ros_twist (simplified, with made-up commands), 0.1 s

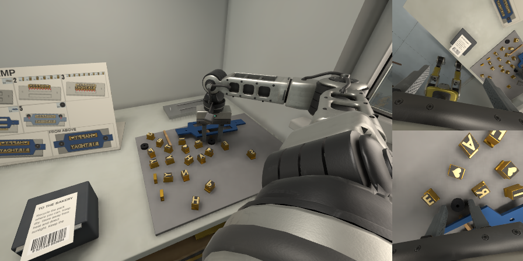R 335 -514 890, 0 0 -100, 82 58 0, 42. L 402 -42 1276, 0 0 -100, 0 -100 0, 110. Base. Head -55 35. Camera 91 -72 1278, 47 -67 -58, -82 -58 0

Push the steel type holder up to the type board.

right_twist: {linear: {x: 0.000, y: -0.001, z: 0.147}, angular: {x: 0.00, y: 0.00, z: 0.00}}
right_gripper: {position: 0.042}
left_twist: {linear: {x: 0.000, y: 0.000, z: 0.000}, angular: {x: 0.00, y: 0.00, z: 0.00}}
left_gripper: {position: 0.110}
cmd_vel: {linear: {x: 0.000, y: 0.000}, angular: {z: 0.00}}
head: {pan: 0.00, tilt: 0.00}
